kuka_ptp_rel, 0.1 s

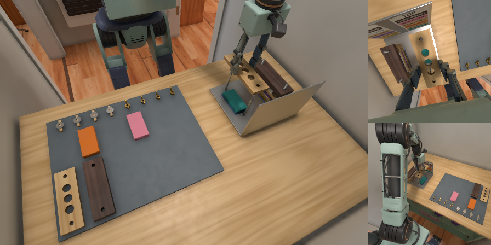R joints -17 35 10 95 -8 51 31, 509 218 188, 0 0 -100, -1 -100 0, 55. Torso joints 410. Base. Camera 862 -169 605, -47 26 -84, 41 91 5

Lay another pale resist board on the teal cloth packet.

PTP_REL {A1 -0.39, A2 0.80, A3 -0.14, A4 0.25, A5 -0.18, A6 -1.09, A7 0.43}
GRIP(44.3)
